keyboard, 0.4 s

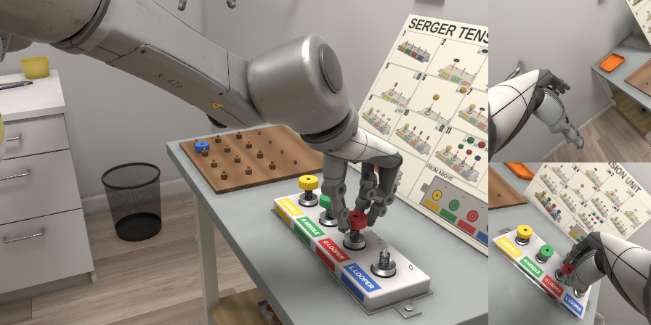R 131 334 557, 0 100 -1, 84 1 54, 20, tips 16 33 135, 26 68 135, 7 70 135, -11 47 60. L -96 136 1252, 0 100 0, -97 0 -24, 104, tips 9 10 133, 25 -112 135, 6 -113 135, -11 -113 131. Base. Camera 1222, -2 41 91, 100 4 0

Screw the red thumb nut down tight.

R> d1 w1 e36 x14 thumb -1 -1 -1 L> s1
